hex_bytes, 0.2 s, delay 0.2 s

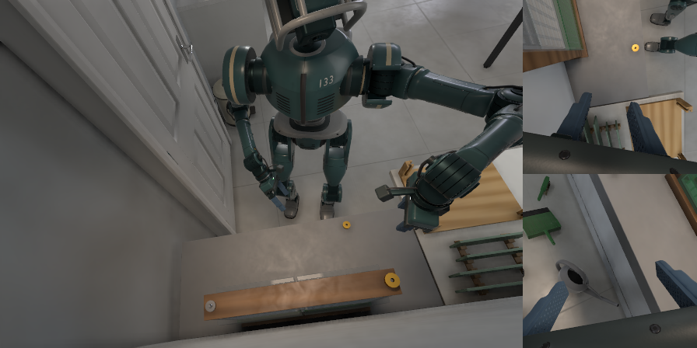R -69 1030 437, 51 68 -53, -10 -56 -82, 110. L 234 640 210, -7 100 1, 29 1 96, 46. Base. Camera 1076, -14 87 48, 99 16 0

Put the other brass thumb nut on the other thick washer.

8008008008008008000008248D7A3D814803724959800800800
